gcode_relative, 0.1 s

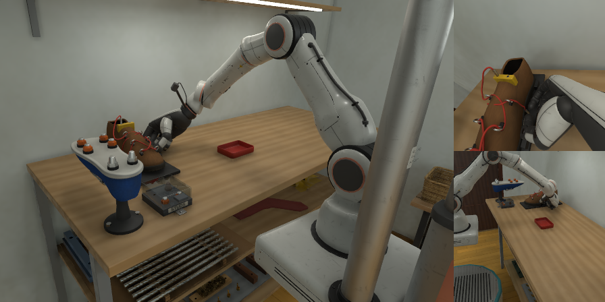R 711 233 24, -33 65 -68, 94 20 -26, 3, tips 24 49 154, 26 85 157, 9 62 106, -14 57 94, -30 55 85. Base. Camera -253 597 445, 75 -55 -37, -58 -82 4

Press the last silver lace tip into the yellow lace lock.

G91 G1 X-0.7 Y0.2 Z-1.0 A-0.2 B0.0 C0.2 S4.3
